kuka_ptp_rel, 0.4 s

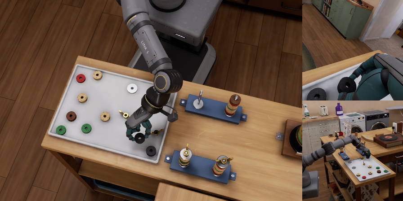R joints 10 62 69 70 -99 75 118, 643 188 57, 29 23 -93, 65 -76 1, 16, tips 13 19 104, 12 59 105, 5 36 58. Torso joints 473. Base. Camera 920 394 1107, -35 -20 -92, -45 89 -2

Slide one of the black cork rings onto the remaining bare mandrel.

PTP_REL {A1 9.79, A2 -7.65, A3 11.19, A4 16.44, A5 4.15, A6 -2.96, A7 -4.88}
GRIP(0.9)
SET_thumb({thumb_x -0.1, thumb_y 1.0, thumb_z -0.2})
SET_index({index_x 0.2, index_y -1.4, index_z -0.7})
SET_middle({middle_x 0.0, middle_y 1.0, middle_z -0.9})
SET_torso({t1 -1.6})
